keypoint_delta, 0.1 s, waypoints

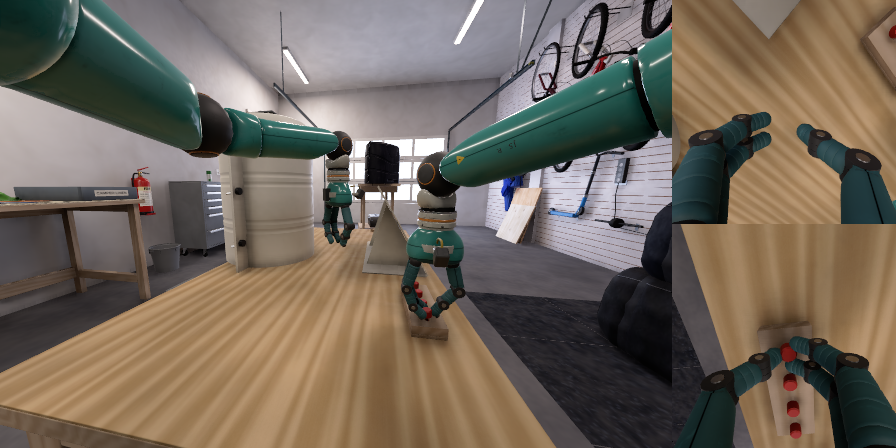R 168 211 374, 0 100 1, -97 -1 23, 4, tips 0 -10 144, 12 14 147, -12 8 145. L 7 130 579, 1 100 0, 52 0 -86, 25, tips 0 22 145, 12 -21 147, -12 -21 147. Base. Head 34 9. Camera 876, 0 15 99, 100 0 0

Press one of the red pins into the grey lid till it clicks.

R501474499494500503502500501t500519489i500482492m500489495 L499500500502501501502501501t500500500i500500501m500500500 B500500500 E500500
